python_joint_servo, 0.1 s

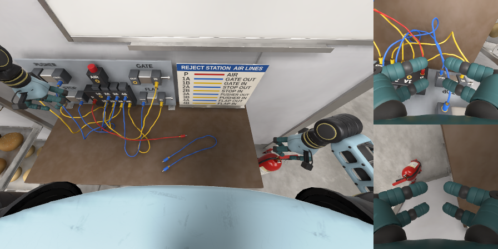R joints -38 51 25 131 55 -95 -55, 287 -385 132, 0 0 -100, 29 96 0, 20, tips 19 -18 109, 19 18 109, -19 18 109, -19 -18 109. L joints 90 88 -95 94 88 -83 -73, 421 511 235, 3 2 -100, -19 98 1, 20, tips 19 18 109, 19 -18 109, -19 -18 109, -19 18 109. Torso joints 836. Base. Head 1 62. Camera 115 3 677, 47 1 -88, 2 -100 0
right.servo_j([-0.670, 0.896, 0.437, 2.278, 0.964, -1.657, -0.963])
right.gripper.move(0.020)
right.move_thumb(0.019, -0.018, 0.109)
right.move_index(0.019, 0.018, 0.109)
right.move_middle(-0.019, 0.018, 0.109)
right.move_ring(-0.019, -0.018, 0.109)
left.servo_j([1.574, 1.529, -1.659, 1.632, 1.541, -1.457, -1.276])
left.gripper.move(0.020)
left.move_thumb(0.019, 0.018, 0.109)
left.move_index(0.019, -0.018, 0.109)
left.move_middle(-0.019, -0.018, 0.109)
left.move_ring(-0.019, 0.018, 0.109)
torso.move(0.836)
base.move(0.000, 0.000, 0.000)
head.move(0.022, 1.079)

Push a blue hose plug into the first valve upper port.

right.servo_j([-0.667, 0.898, 0.436, 2.277, 0.966, -1.658, -0.962])
left.servo_j([1.519, 1.657, -1.684, 1.957, 1.500, -1.408, -0.758])
left.move_index(0.019, -0.019, 0.109)
